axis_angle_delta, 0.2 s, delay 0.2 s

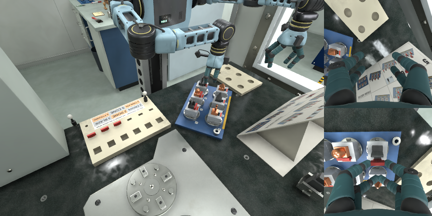R 435 4 104, 0 0 -100, -52 86 0, 25, tips 19 -21 130, 19 20 131, -19 6 126, -19 -5 126. L 600 201 200, 0 0 -100, 66 75 0, 60, tips 19 38 131, 19 -38 131, -19 -38 131, -19 38 131. Base. Camera 819 -531 548, -59 39 -71, 57 82 -2

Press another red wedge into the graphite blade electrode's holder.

right position: -0.1 -0.3 0.0; gripper: 1.1; thumb: 0.0 2.2 -0.9; index: 0.0 -3.3 -1.6; middle: 0.0 -1.6 -0.9; ring: 0.0 1.6 -1.0
left position: 0.0 0.0 0.0; gripper: 5.9; thumb: 0.0 0.0 0.0; index: 0.0 0.0 0.0; middle: 0.0 -0.1 0.0; ring: 0.0 0.0 0.0
base: 0.0 0.0 0.0
